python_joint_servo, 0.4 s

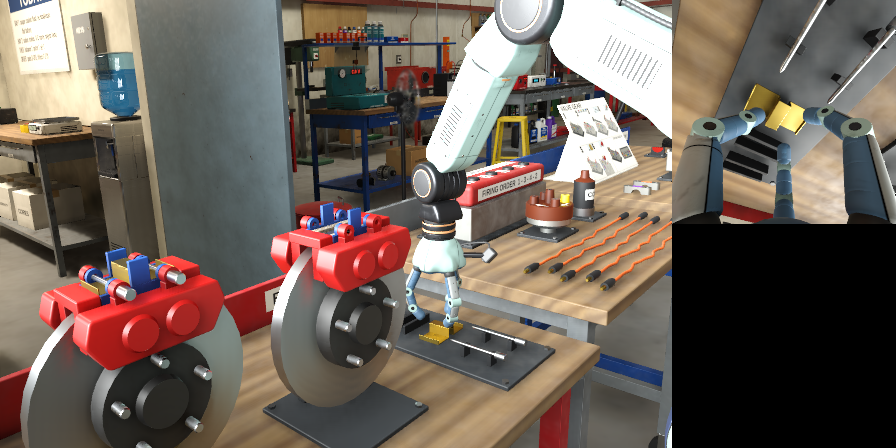R joints 9 45 93 3 34 -109, 507 -80 774, -1 1 -100, -14 99 1, 51, tips 0 -33 147, 29 17 147, -29 17 147. Torso joints 262. Base. Camera -156 696 1226, 75 -61 -26, -64 -77 -5
arm.servo_j([0.149, 0.794, 1.625, 0.048, 0.585, -1.903])
arm.gripper.move(0.051)
arm.move_thumb(0.000, -0.033, 0.147)
arm.move_index(0.029, 0.017, 0.147)
arm.move_middle(-0.029, 0.017, 0.147)
torso.move(0.262)
base.move(0.000, 0.000, 0.000)

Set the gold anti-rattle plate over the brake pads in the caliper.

arm.servo_j([0.149, 0.846, 1.607, 0.051, 0.550, -1.906])
arm.gripper.move(0.036)
arm.move_thumb(0.000, -0.025, 0.147)
arm.move_index(0.022, 0.013, 0.147)
arm.move_middle(-0.023, 0.013, 0.147)
